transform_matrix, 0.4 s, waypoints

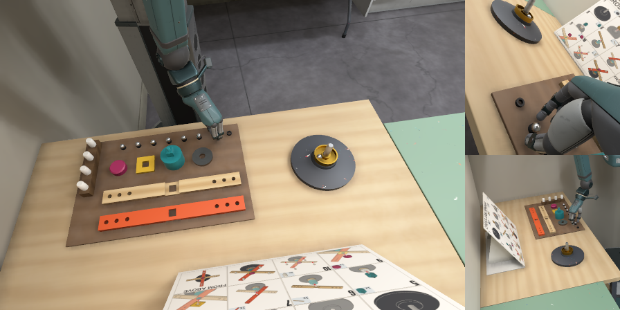R 354 270 24, 0 0 -100, 76 65 0, 13, tips 15 27 124, 15 67 126, 7 44 74. Base. Camera 774 392 605, -51 -9 -86, -9 99 -5
matrix: -0.647 0.763 0.001 0.354 0.763 0.647 0.003 0.270 0.002 0.003 -1.000 0.024; gripper: 0.013; thumb: 0.015 0.027 0.124; index: 0.015 0.067 0.126; middle: 0.007 0.044 0.074
base: 0.000 0.000 0.000

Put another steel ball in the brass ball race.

matrix: -0.646 0.763 0.002 0.354 0.763 0.646 0.002 0.270 0.001 0.003 -1.000 0.024; gripper: 0.003; thumb: 0.015 0.034 0.124; index: 0.016 0.056 0.126; middle: 0.007 0.043 0.074
